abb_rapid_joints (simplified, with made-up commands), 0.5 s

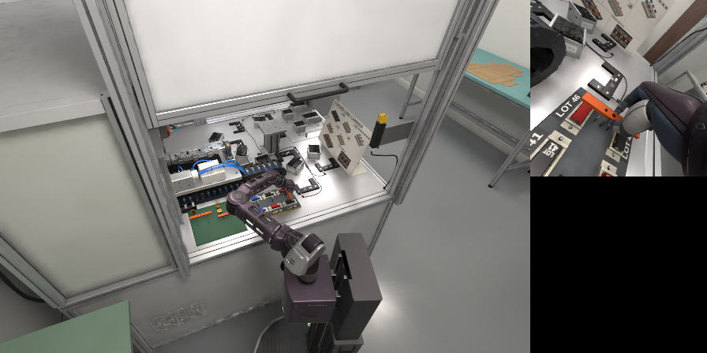R joints 99 36 93 100 -112 -44 35, 52 -633 74, 1 -9 -100, -94 -34 3, 3, tips 13 28 104, 13 49 105, 6 38 53, -9 35 47, -18 35 43. Torso joints 604. Base. Camera 200 480 1252, -2 -72 -69, -100 3 0
MoveAbsJ [99.0,36.2,93.3,99.6,-112.1,-44.1,34.8], v10, fine, tool0;
g_MoveTo 3.1;
Set_thumb [13.1,28.1,104.2];
Set_index [13.2,49.2,105.3];
Set_middle [5.7,38.3,52.6];
Set_ring [-8.8,35.2,47.1];
Set_little [-18.5,35.5,43.0];
Set_torso [603.8];
Set_base [0.0,0.0,0.0];

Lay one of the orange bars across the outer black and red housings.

MoveAbsJ [98.8,36.0,93.6,99.9,-111.8,-43.8,34.7], v10, fine, tool0;
g_MoveTo 0.5;
Set_thumb [14.8,42.7,99.0];
Set_index [15.7,34.3,99.3];
Set_middle [5.7,37.7,53.2];
Set_ring [-8.9,35.4,46.8];
Set_little [-18.2,35.5,43.1];
